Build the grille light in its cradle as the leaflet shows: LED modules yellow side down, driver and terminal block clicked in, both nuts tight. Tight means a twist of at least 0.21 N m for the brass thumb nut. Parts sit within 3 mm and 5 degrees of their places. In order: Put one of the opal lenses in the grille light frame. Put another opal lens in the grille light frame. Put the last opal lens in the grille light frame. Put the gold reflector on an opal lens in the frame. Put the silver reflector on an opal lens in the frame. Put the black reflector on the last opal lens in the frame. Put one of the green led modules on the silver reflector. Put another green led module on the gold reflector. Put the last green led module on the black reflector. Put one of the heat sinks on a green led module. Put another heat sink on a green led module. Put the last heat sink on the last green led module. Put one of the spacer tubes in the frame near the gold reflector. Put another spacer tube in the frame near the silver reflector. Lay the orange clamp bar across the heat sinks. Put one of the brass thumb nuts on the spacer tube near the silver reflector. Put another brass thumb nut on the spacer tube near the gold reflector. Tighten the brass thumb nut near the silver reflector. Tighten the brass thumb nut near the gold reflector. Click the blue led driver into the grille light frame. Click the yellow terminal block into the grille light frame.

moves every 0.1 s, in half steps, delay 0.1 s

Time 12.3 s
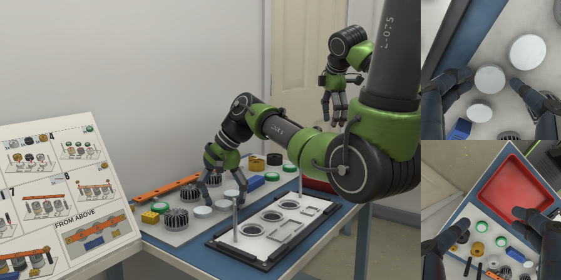C514 R588548509501600502508501400060t500461645i512538646m488538646e639539433 L503587452500600500402500519053t500536646i512465647m488466647e557538368

Lt500494498i500505499m500505499
Lt500499500i500506500m500501500
Lt500494499i500505499m500505499
Lt500490498i500507499m500507499
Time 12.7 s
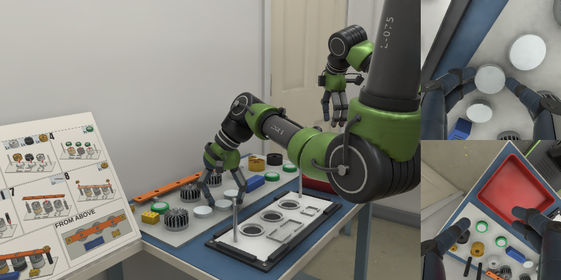C514 R588548509501600502508501400060t500461645i512538646m488538646e639539433 L503587452500600500402500519040t500529645i512472647m488472646e557538368

Lt500485496i500509497m500510498
R498502496 L500500497t500487496
R490504490 L501490496t500487496i500511497m500510497
R477510484 L504478488t500490497i500509498m500509498
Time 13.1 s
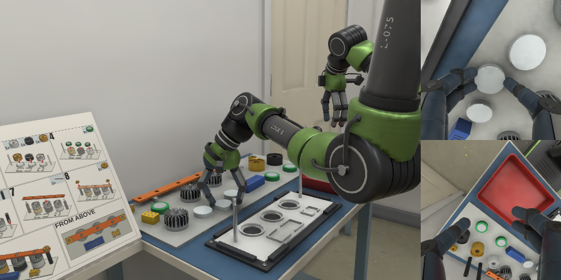C514 R588548509501600502508501400060t500461645i512538646m488538646e639539433 L503587452500600500402500519037t500527645i512473647m488473646e557538368

R452518471 L515472464t500492498i500508498m500508498
R427528461 L526474440
R407534448500498500500 L532480420
R397538444 L534484414
